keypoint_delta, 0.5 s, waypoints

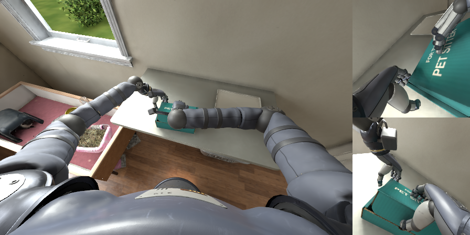R -5 520 366, -9 98 19, 20 -17 96, 71, tips 16 6 125, 21 90 125, 4 94 125, -12 91 122, -27 90 109. L -94 579 476, 9 98 -18, -75 -6 -66, 50, tips 15 -14 125, 21 -78 125, 4 -80 126, -12 -81 122, -28 -83 109. Base. Head 5 56. Camera 1482, 0 83 55, 100 0 0

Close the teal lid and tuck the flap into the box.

R500519500498494496493512468t499506500i500494501m500497500r500501500l499498500 L500499500496500498503501504t500500500i500498500m500500500r500500500 B500500500 E500500
